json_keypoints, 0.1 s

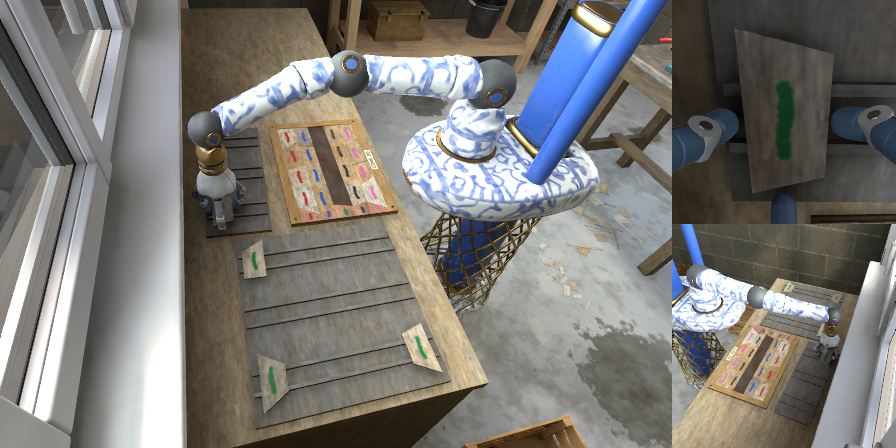R 705 9 20, 0 -1 -100, -85 53 -1, 67, tips 0 -40 147, 35 20 147, -39 22 147. Base. Camera 667 714 781, -24 -61 -76, -96 25 10
{"arm": {"points": [704.9, 10.2, 140.2, 742.3, -13.8, 20.4, 668.2, 32.6, 19.9], "thumb": [0.0, -39.5, 146.7], "index": [35.4, 20.2, 147.0], "middle": [-38.8, 22.2, 146.6]}, "base": [0.0, 0.0, 0.000]}

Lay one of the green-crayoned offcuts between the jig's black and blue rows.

{"arm": {"points": [704.8, 10.2, 135.9, 742.7, -13.9, 16.2, 668.0, 32.8, 15.6], "thumb": [0.0, -39.7, 146.7], "index": [36.2, 20.5, 147.1], "middle": [-39.1, 22.3, 146.6]}, "base": [0.0, -0.1, 0.000]}
